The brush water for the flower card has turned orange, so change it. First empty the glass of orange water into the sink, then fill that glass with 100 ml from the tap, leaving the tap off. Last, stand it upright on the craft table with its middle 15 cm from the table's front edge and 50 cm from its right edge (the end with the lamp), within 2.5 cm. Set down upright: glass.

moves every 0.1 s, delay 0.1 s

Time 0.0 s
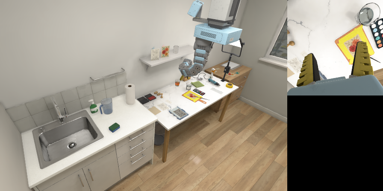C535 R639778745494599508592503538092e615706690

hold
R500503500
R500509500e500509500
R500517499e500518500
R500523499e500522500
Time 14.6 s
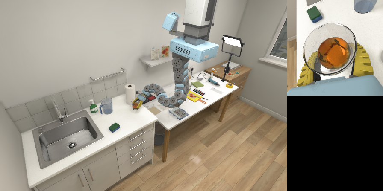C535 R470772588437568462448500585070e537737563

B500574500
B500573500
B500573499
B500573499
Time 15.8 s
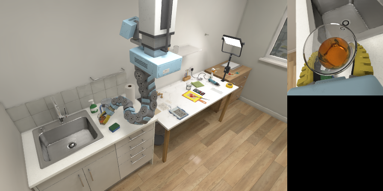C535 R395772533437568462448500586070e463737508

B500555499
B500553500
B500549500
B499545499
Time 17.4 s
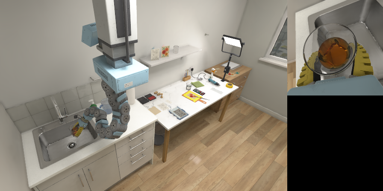C535 R348772499437568462449500586070e418737477

hold
hold
R494500504501503501500
R487502508502507501500
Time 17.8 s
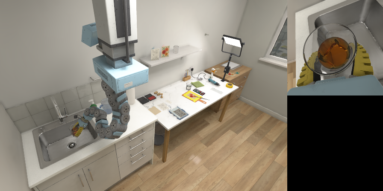C535 R348772500437568463449500586070e418737476

R479504512503512502500
R474505516504515502500
R471505518505517503500
R470505519506518503500
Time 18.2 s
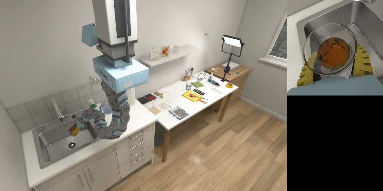C535 R337774506430568478466494594070e415738473

R470509518509516503500
R470511519513513504500
R475512517516508504500e498512496
R481513513517503503500e502515501
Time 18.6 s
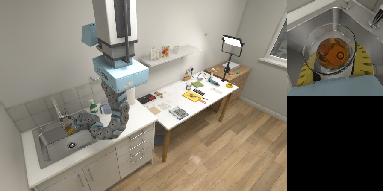C535 R324779514424565504487479597070e412741470

R485514510518499502500
R488514508519497501500
R490515506518495501500
R490513507518495501500
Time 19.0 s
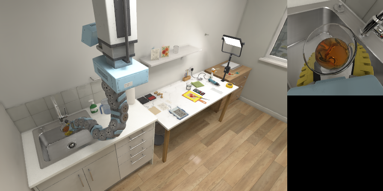C535 R317786518422560519485453587070e414747472

R491511506518494500500
R493507504517493500500
R497503503517493500500
R499502501517492499500
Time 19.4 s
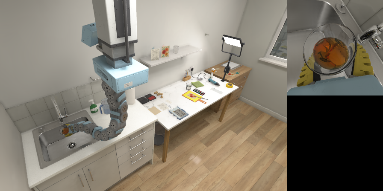C535 R314791521420553527479432570070e416753476

R500501500517491498500
R500500500516491498500
R500500500516492499500
R500501501516492499500
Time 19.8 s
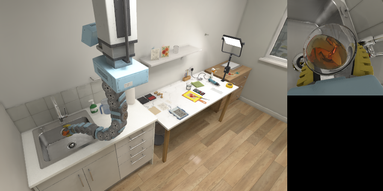C535 R314792521417548529469418547070e420756480

R500500500516491498500
R500501500516491498500
R500501500516492498500
R500500500516492498500
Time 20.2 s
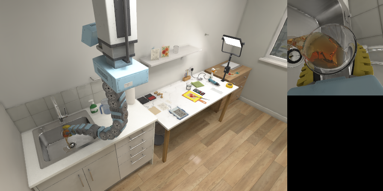C535 R314793521415543529462410521070e423758484

R500500499516493498500
R500501500517493498500
R500500500517494498500
R500498501517494498500
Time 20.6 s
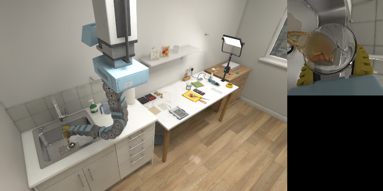C535 R313793521413538530458409493070e424760485

R500499500517494498500
R500499500517494498500
R500499500517494498500
R499499500517494498500
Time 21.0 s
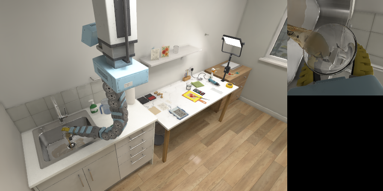C535 R313792521411533531457416465070e425761485

R500500500516494498500
R500500500515495498500
R500500500512496499500
R500499500507497499500
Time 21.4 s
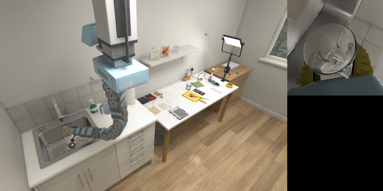C535 R313792521409528531459429443070e425761484

R500499501503498500500
hold
hold
hold
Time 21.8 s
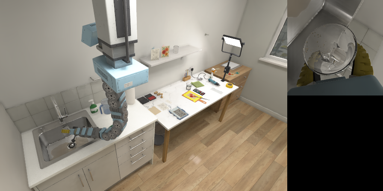C535 R313793521408527530460431439070e426762485

R500499500501500500500
hold
R500499500498501500500
R500500500495502501500
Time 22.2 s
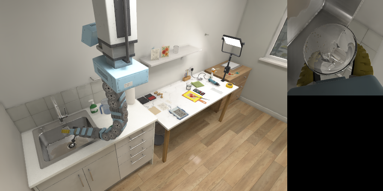C535 R313793521409527530460432439070e426761485

R500500500492503501500
R500501500488504501500
R500501501485504501500
R500501500483504502500
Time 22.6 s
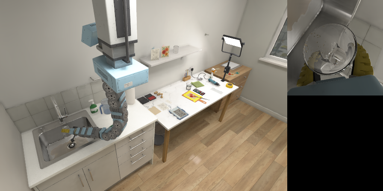C535 R313793521410530531458423452070e426761486

R500501499483505502500e501499510
R500502499483505501500
R500501500484505501500
R500500501484505501500
